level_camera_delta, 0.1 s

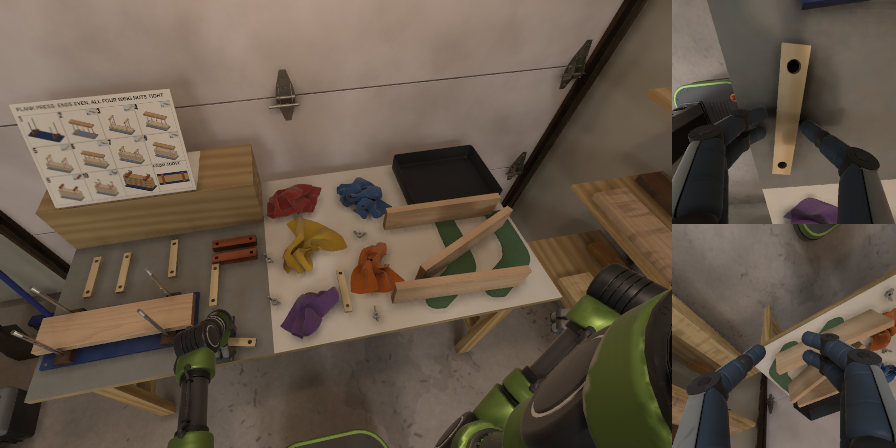R 499 686 246, -4 98 20, -97 -9 24, 40, tips 0 -29 146, 12 28 146, -12 28 147. L -304 960 307, 0 100 0, 1 0 100, 37, tips 0 27 146, 12 -26 147, -12 -27 147. Base. Camera 977, 0 79 61, 100 0 0

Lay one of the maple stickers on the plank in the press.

R500500500500500500499t500500500i500500500m500500500 L500501500500500500501t500500500i500500500m500500500 B500500500
